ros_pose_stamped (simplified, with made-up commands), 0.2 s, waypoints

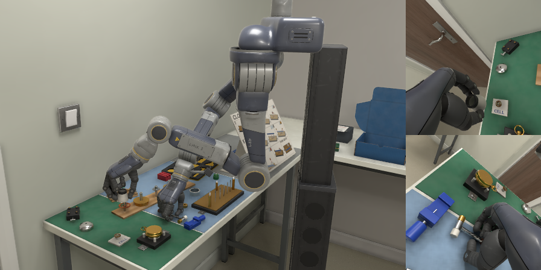R 345 80 -4, 0 0 -100, 37 93 0, 8, tips 18 31 106, 18 63 107, 6 44 74, -10 40 66, -21 39 60. L 447 255 159, 0 0 -100, -95 -30 0, 26, tips 15 -26 124, 24 -67 125, 7 -66 125, -10 -43 56, -22 -42 50. Base. Camera -15 1189 666, 22 -93 -30, -97 -23 2
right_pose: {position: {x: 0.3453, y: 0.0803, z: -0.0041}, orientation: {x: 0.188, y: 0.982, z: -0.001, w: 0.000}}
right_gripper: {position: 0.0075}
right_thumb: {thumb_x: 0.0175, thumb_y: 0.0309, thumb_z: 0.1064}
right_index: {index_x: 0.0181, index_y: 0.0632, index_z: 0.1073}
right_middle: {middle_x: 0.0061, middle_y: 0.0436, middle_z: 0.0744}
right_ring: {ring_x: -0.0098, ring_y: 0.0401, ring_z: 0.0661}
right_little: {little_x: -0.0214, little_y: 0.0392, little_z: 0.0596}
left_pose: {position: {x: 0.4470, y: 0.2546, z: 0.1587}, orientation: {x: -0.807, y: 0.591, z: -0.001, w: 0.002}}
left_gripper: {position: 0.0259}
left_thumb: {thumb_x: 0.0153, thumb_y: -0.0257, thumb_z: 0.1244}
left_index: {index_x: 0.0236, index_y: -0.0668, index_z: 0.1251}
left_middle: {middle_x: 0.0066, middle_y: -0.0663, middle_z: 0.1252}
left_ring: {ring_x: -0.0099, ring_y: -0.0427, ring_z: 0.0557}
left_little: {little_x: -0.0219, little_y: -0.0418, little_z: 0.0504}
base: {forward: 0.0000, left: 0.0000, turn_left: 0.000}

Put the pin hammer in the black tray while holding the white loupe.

right_pose: {position: {x: 0.3451, y: 0.0804, z: -0.0045}, orientation: {x: 0.187, y: 0.982, z: -0.001, w: 0.001}}
right_gripper: {position: 0.0062}
right_thumb: {thumb_x: 0.0175, thumb_y: 0.0327, thumb_z: 0.1064}
right_index: {index_x: 0.0181, index_y: 0.0616, index_z: 0.1082}
right_middle: {middle_x: 0.0061, middle_y: 0.0436, middle_z: 0.0752}
right_ring: {ring_x: -0.0099, ring_y: 0.0396, ring_z: 0.0661}
right_little: {little_x: -0.0212, little_y: 0.0395, little_z: 0.0600}
left_pose: {position: {x: 0.4470, y: 0.2544, z: 0.1587}, orientation: {x: -0.807, y: 0.591, z: 0.000, w: 0.002}}
left_gripper: {position: 0.0114}
left_thumb: {thumb_x: 0.0163, thumb_y: -0.0389, thumb_z: 0.1211}
left_index: {index_x: 0.0226, index_y: -0.0604, index_z: 0.1235}
left_middle: {middle_x: 0.0063, middle_y: -0.0584, middle_z: 0.1223}
left_ring: {ring_x: -0.0101, ring_y: -0.0430, ring_z: 0.0556}
left_little: {little_x: -0.0211, little_y: -0.0409, little_z: 0.0509}
base: {forward: 0.0001, left: 0.0000, turn_left: 0.000}
